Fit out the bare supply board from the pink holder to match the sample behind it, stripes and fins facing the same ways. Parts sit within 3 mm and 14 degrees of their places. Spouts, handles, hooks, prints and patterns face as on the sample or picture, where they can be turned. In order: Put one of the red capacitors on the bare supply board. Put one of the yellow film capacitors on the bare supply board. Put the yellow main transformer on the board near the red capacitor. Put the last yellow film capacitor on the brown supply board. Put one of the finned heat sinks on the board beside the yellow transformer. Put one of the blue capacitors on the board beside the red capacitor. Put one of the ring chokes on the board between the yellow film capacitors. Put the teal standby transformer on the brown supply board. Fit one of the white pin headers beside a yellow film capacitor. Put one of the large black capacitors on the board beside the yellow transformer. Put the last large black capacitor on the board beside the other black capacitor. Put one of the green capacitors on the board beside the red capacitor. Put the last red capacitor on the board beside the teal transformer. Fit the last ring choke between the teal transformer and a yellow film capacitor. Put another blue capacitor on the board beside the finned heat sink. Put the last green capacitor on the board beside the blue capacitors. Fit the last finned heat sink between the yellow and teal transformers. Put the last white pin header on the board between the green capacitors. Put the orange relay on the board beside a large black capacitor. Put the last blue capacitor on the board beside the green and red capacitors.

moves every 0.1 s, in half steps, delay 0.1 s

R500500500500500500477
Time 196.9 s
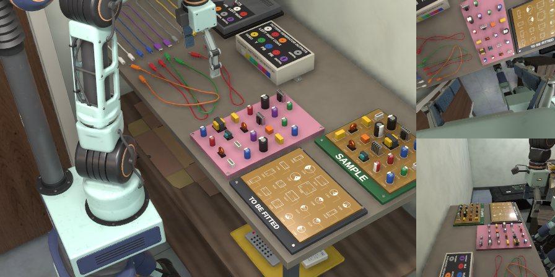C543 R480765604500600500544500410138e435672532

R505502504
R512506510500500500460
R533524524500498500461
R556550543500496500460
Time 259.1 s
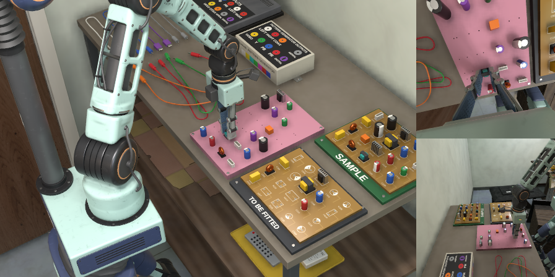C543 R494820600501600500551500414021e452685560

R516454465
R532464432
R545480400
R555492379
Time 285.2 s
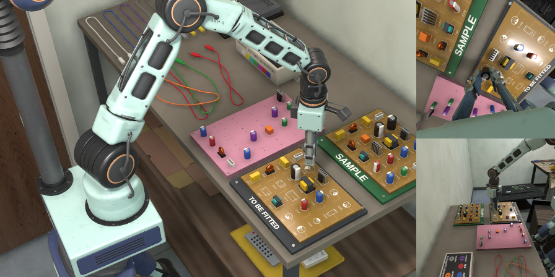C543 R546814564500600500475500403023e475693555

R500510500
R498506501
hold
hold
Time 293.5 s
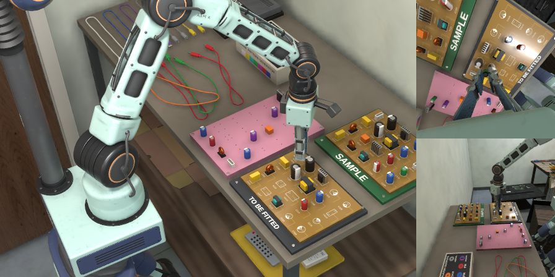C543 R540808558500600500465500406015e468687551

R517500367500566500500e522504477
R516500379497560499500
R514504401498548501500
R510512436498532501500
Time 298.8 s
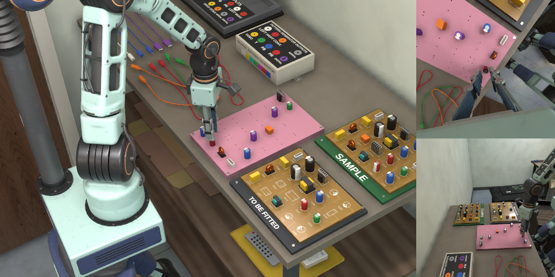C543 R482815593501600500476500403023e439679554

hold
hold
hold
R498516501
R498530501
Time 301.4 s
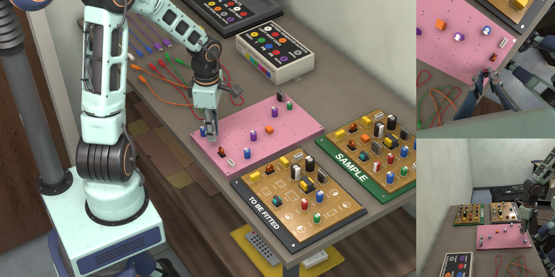C543 R484814591501600501481501402015e440679554

R559472413498444501500
R572488395498432501500
R576498391499426498500
R577502388499424498500
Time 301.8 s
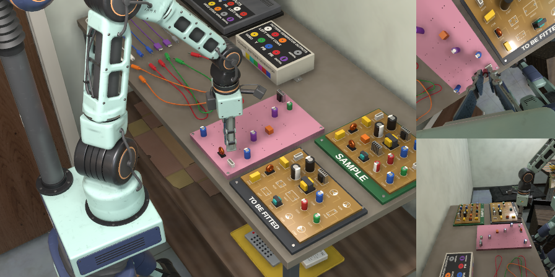C543 R497809572500600501524501403015e444675542

R578500385497422499500
R580500384497422499500e544506484
R581502386497422499500e546510485
R576502391499426498500e551512481
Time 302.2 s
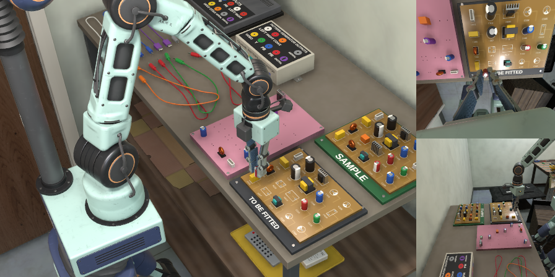C543 R513809547500600501572501431015e452676536

R572502395499428498500
R557506419499444498500
R539514444497460499500
R519524472497480499500
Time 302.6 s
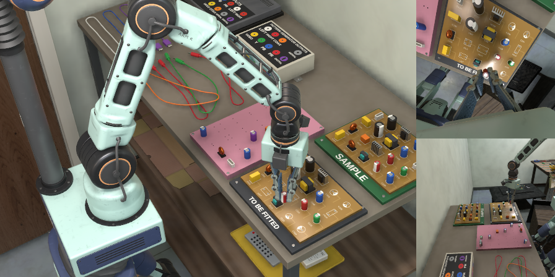C543 R527810527499600501595501470015e463679531

R509530491499492498500
R502530499
R498524501
R498514501
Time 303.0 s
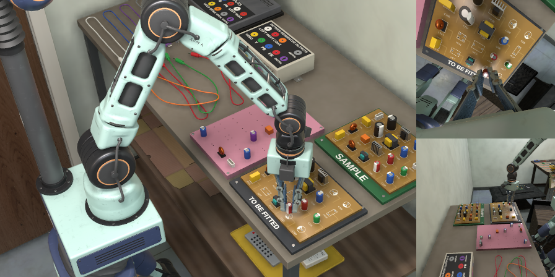C543 R528816525500600500597500476015e469681531

R501506502
hold
hold
hold
R500502500
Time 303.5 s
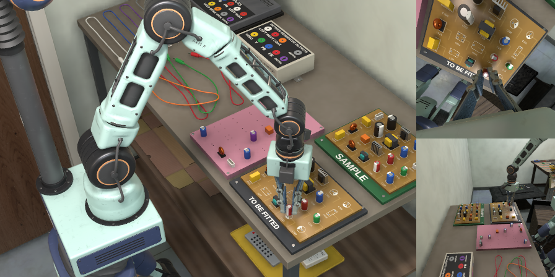C543 R529817525500600500597500476015e470682532

R500506500
R500510500
R498512501
R498510501
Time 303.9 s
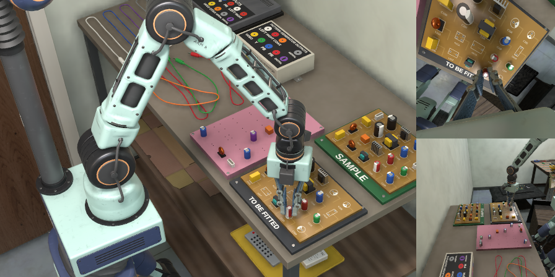C543 R529819525500600500597500476015e471682532

R500508500
hold
hold
R500502500500500500510
R500500500500500500508
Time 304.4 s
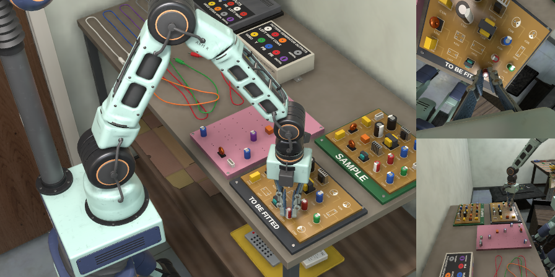C543 R528820525500600500597500476015e472683532

hold
hold
hold
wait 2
R500488500
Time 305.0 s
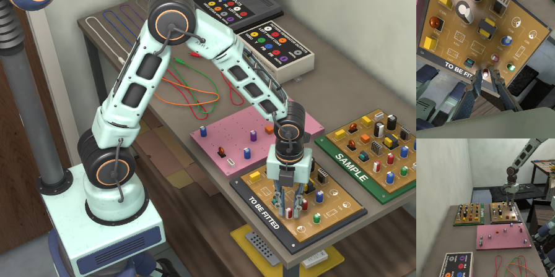C543 R528820525500600500597500476023e472683532

R500476500
R500466500
R499466503500498500495
R491474514500494500500
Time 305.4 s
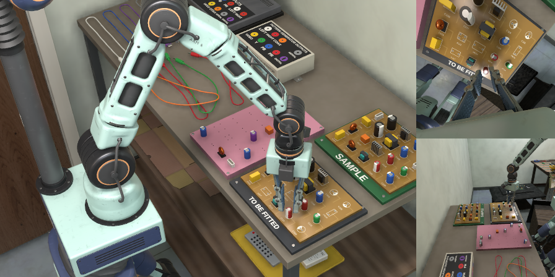C543 R528815525500600500597500476023e469681531

R479486529500488500500
R461496559500478500500
R440500585500468500500
R427500603500460500500
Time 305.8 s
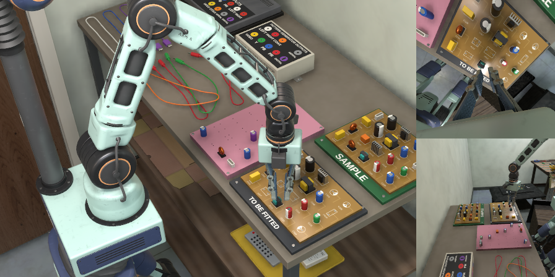C543 R522812535501600500599499489018e463678531

R423500608500458500500
R420500611499456503500
R422498610501458502500
R423500612501458502500
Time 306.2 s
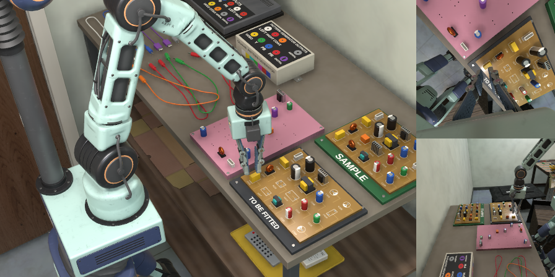C543 R506812558500600499598500520018e454676535

R425500607500458500500
R436500589501464502500e480502526
R452500568503474501500
R473504539503484501500
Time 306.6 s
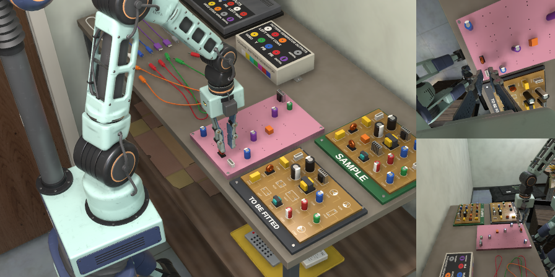C543 R491812579501600499588500547018e449676540

R489510517
R498512505
R499512503
R500510500
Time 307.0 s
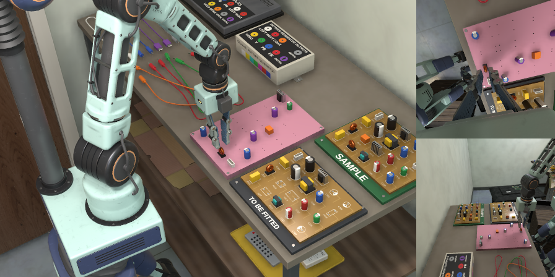C543 R488814583501600500586499551018e448677543

hold
hold
hold
R500512500
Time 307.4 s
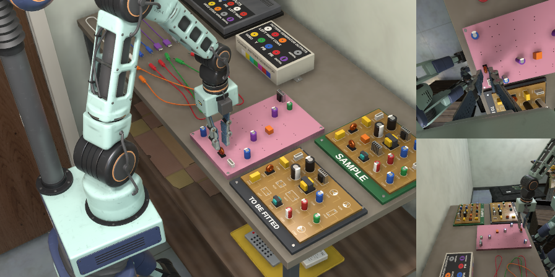C543 R488815583501600500586500551018e449677543

R500524500
R500530500
R500526500
R500518500
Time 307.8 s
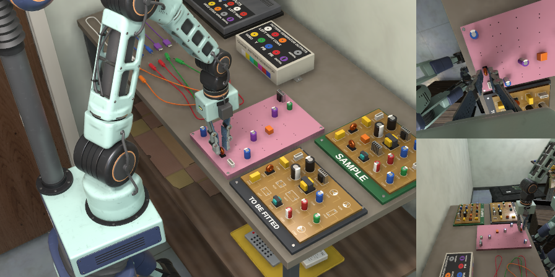C543 R488820583500600500586500551018e451678546

R500512500
hold
hold
R500500500500500500482
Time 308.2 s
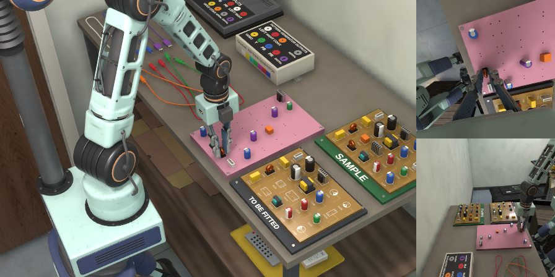C543 R488822583501600500586499551018e453680548

hold
hold
hold
hold
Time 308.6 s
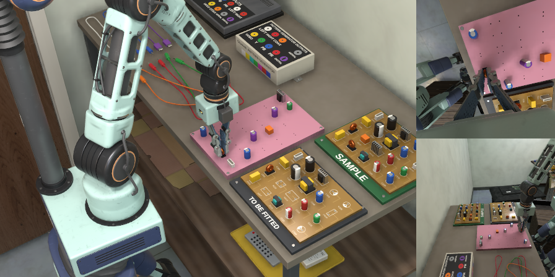C543 R488822583501600500586499551009e453680548

hold
hold
hold
R500488500
R501474497
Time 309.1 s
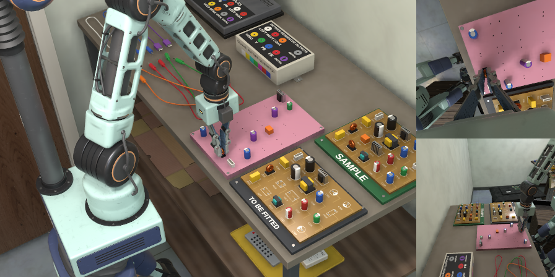C543 R488822583500600500586500551008e453680548

R511460486
R525454469
R547464442
R565480417
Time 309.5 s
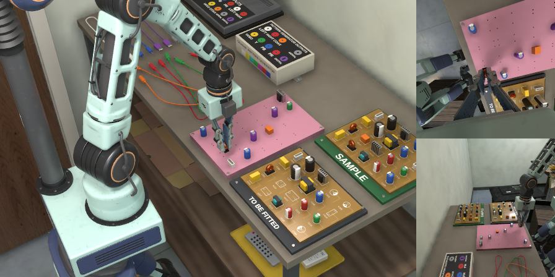C543 R492813578501600500586499551008e450677542

R578492399
R581498395
R575500401
R562502416
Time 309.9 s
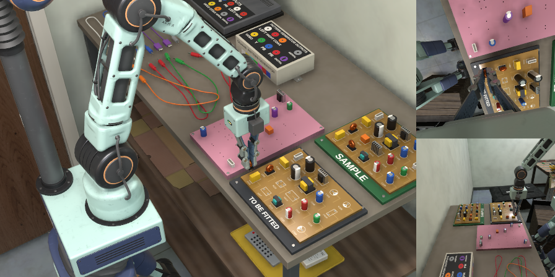C543 R508812557500600501586500551008e454676534

R540504448
R522508473
R508516489
R503522496
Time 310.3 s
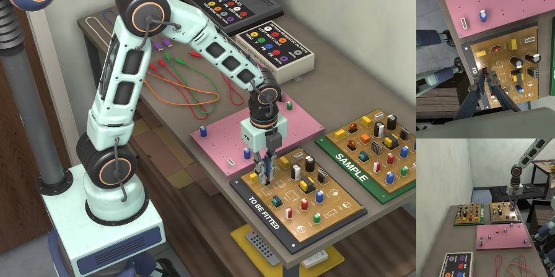C543 R516813546500600500586500551008e459677532

R500526500
R499522503
R498514501e508506512
R500506500
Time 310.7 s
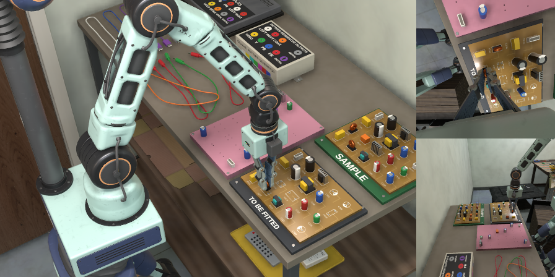C543 R516818546500600500586500551008e463679533

hold
hold
R500504500
R498506501
R498508501
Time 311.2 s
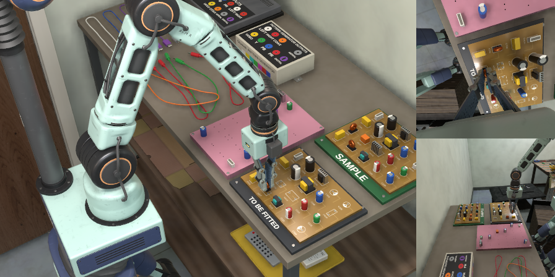C543 R516818546501600500586500551008e463679534

R500510500
R500512500
R500510500
hold
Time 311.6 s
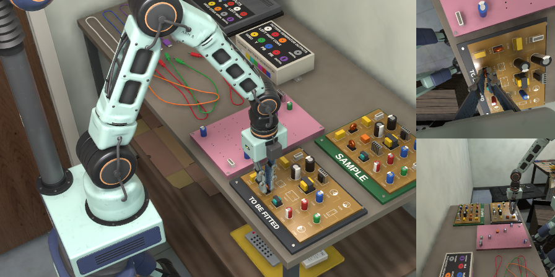C543 R516821546500600500586500551008e465680535

hold
R500500500500500500510
R500498500500500500508
hold
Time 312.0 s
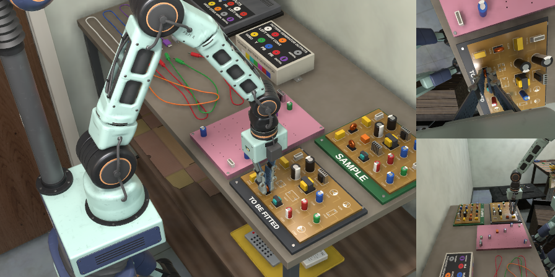C543 R516821546500600500586500551010e465680535

hold
hold
hold
hold
hold
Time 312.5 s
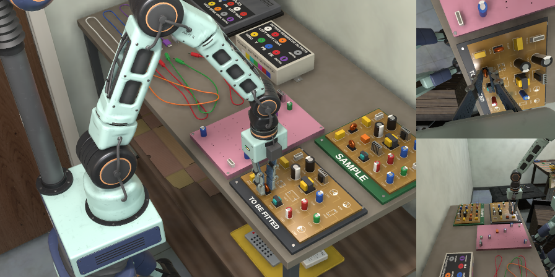C543 R516821546501600500586500551017e465680535

hold
R500488500
R500474500
R497460504
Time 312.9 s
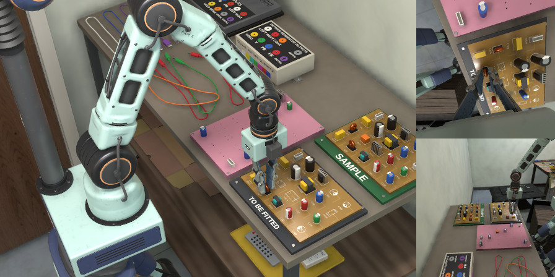C543 R516819546501600500586500551016e464680535

R492456511500500500511
R478466532
R461480556
R441490582
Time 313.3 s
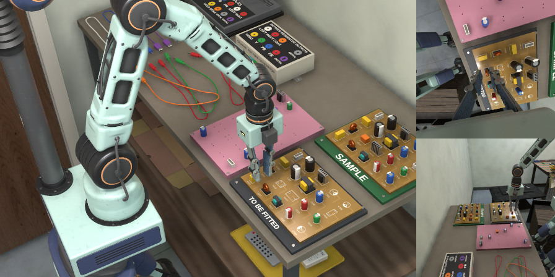C543 R512811551501600500586499551027e457676533

R428496600
R424500609
R422502610
R421502613501498502500
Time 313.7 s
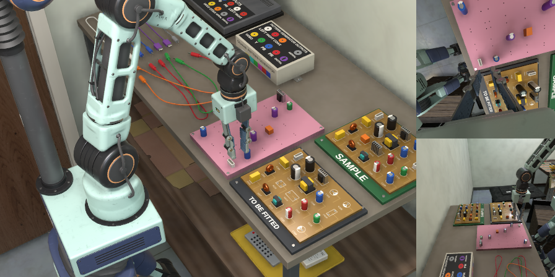C543 R497810573501600500586499551027e450675537

R423500608
R427500603
R436502589
R454510567e491512539
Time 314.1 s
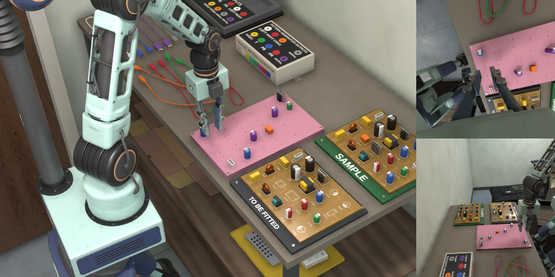C543 R481811596501600499586500552027e447677545

R473518539
R489520517
R498518505
R500512500
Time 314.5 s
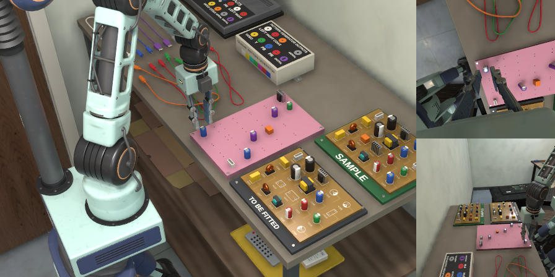C543 R476814603501600500586500552027e446679552

hold
hold
hold
R500516500
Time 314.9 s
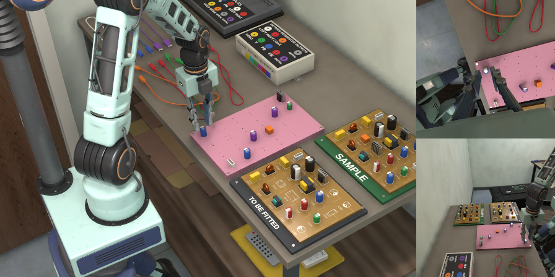C543 R476815603500600500586500552027e447680553

R500532500
R502532499
R503520501
R500508500
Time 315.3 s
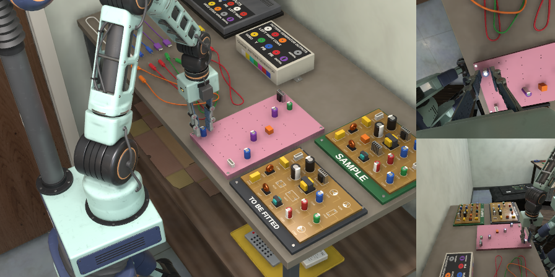C543 R476820603500600500586500552027e448682556

hold
hold
R500500500500500500484
hold
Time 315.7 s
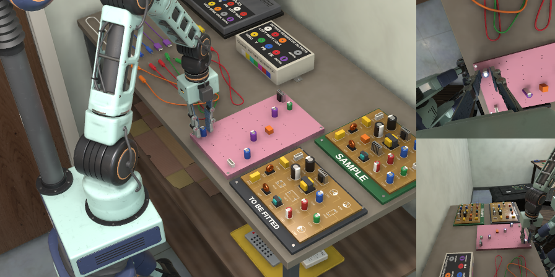C543 R476821603500600500586500552027e449682556

R500502500
hold
hold
R500502500500500500493
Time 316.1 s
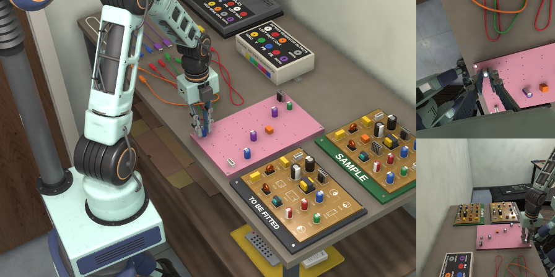C543 R476821603500600500586500552017e449682557

R500502500500500500504
hold
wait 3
R500486500
R502468499500504500500
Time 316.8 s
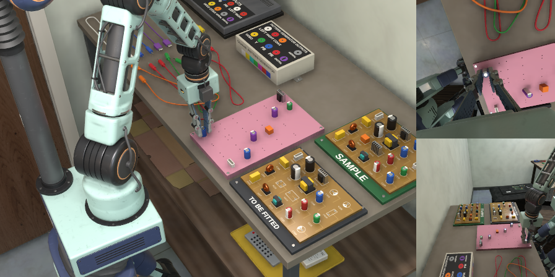C543 R476821603500600500586500552017e449682557

R512450492500514500500
R526442480500528500500
R551450464500554500500
R572466447498578501500
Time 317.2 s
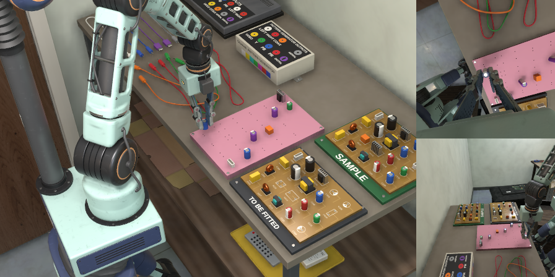C543 R479812601501600500591499542017e446678550

R587484437498594501500
R595494431500602500500
R597500430500604500500
R595502431499604498500
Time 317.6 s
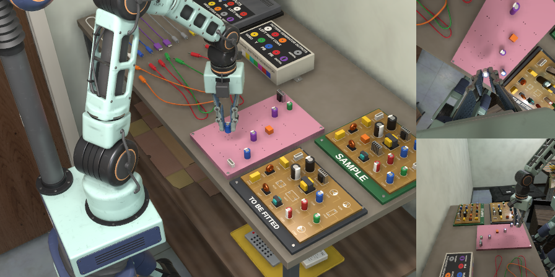C543 R496807588500600500597500477017e448677545

R597502430497604499500e529514517
R595500431499604498500e531518520
R597500430499606498500
R595502431499604498500
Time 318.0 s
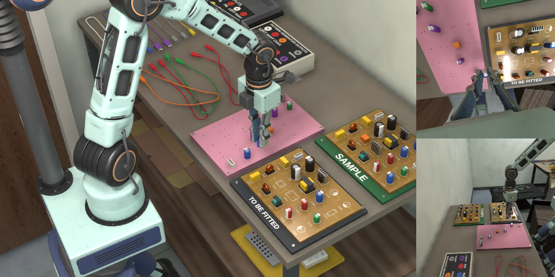C543 R517807573500600500553500415017e455680548

R595502431500602500500
R593502432500602500500
R593500432499604498500
R593500432499604498500
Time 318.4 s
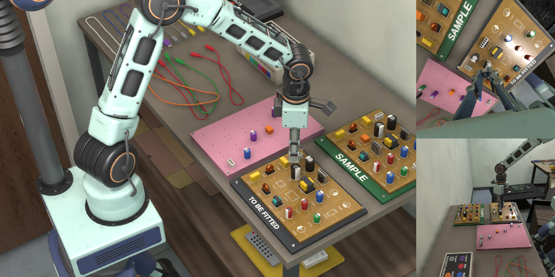C543 R537807558499600501478500402017e466687552

R582502437499592498500
R568504449499576498500
R546510467499550498500e534534514
R523520484499524498500
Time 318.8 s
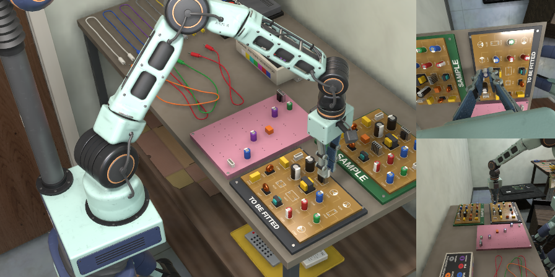C543 R555807545500600500421500439017e479696555

R508530494499510498500
R501536497
R498534501
R499526503
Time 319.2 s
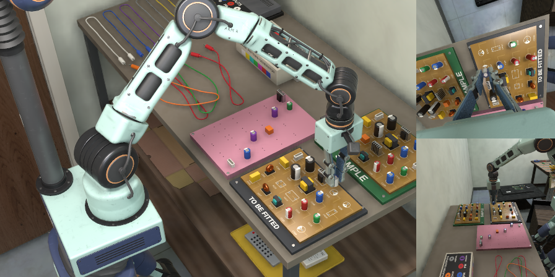C543 R558813542500600500414500449017e483700557

R500516500
R500508500
hold
hold
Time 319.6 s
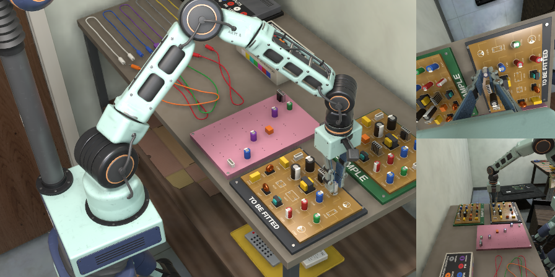C543 R558817542500600500414500449017e484702557

hold
hold
R500502500
R502506499
R502510499
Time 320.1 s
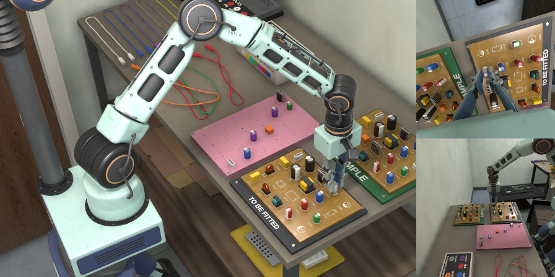C543 R558817543500600500414500448017e484702557

R500510500
R498510501
R500510500
hold
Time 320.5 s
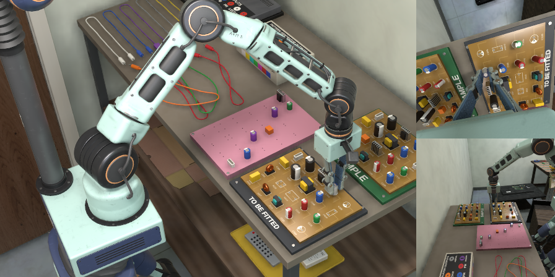C543 R558820543500600500414500448017e485703557

hold
R500500500500500500510
R500500500500500500508
hold
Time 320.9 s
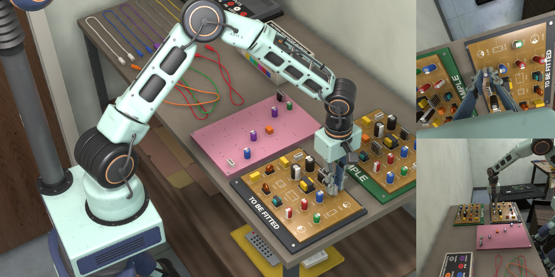C543 R558820543500600500414500448019e485703557

hold
hold
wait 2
R500486500
R500474500
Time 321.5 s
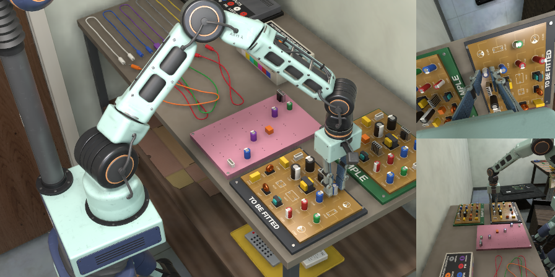C543 R558820543500600500414500448025e485703557

R498462505
R496460513500496500500
R491470539500488500500
R484482569498482501500
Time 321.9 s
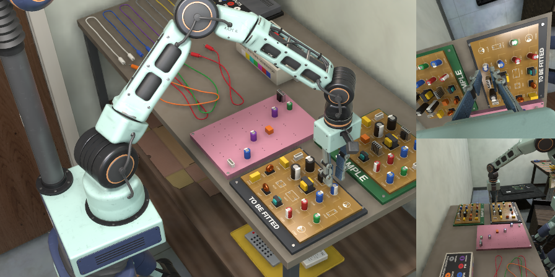C543 R558812545501600500415501447025e482700557

R476494602498474501500
R471498623500466500500
R467500632500464500500
R466500635500464500500e469512545
